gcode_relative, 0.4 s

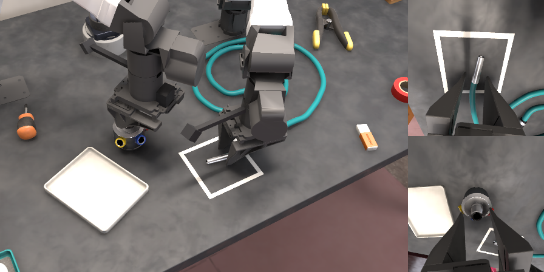R 286 -59 73, -1 0 -100, -56 83 0, 47. L 410 89 23, -4 -2 -100, -99 11 4, 36. Camera 913 -264 800, -55 33 -77, 45 89 6

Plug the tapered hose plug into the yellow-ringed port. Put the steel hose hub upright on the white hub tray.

T1 G91 G1 X0.2 Y0.2 Z-12.4
T2 G91 G1 X0.7 Y-0.3 Z-9.8 A-0.1 B-0.1 C0.0 S36.1
